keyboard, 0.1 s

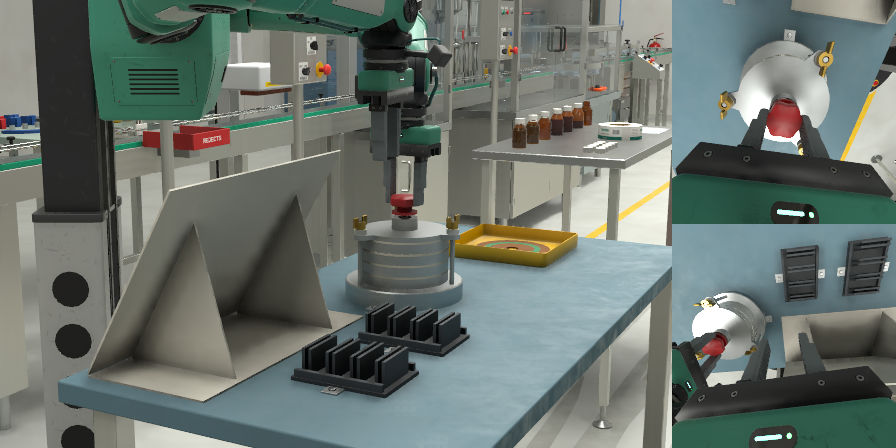R 74 206 1546, 0 100 0, -42 0 -91, 39. L 114 306 1714, 0 100 0, -84 0 55, 42. Base. Camera 477, 0 20 98, 100 0 0

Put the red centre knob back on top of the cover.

L> z15
